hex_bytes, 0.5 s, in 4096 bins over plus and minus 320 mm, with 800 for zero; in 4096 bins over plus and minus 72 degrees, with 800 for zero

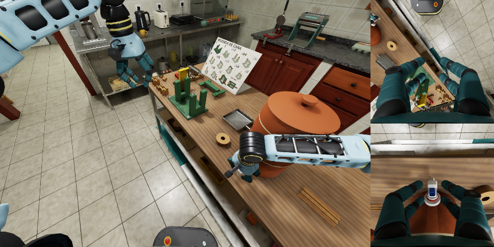R 231 533 226, 21 97 13, -55 1 84, 34, tips 18 -25 131, 19 25 131, -19 26 131, -19 -25 131. L -147 234 399, 10 100 -1, -99 10 5, 27, tips 19 21 131, 19 -21 131, -19 -21 131, -19 22 131. Base. Camera 609, 0 74 67, 100 0 0

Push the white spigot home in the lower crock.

7937F8554800800800B3A800800800800800800800800800800800800800800800800800800C2D800800800800800800800800800800800800800800800
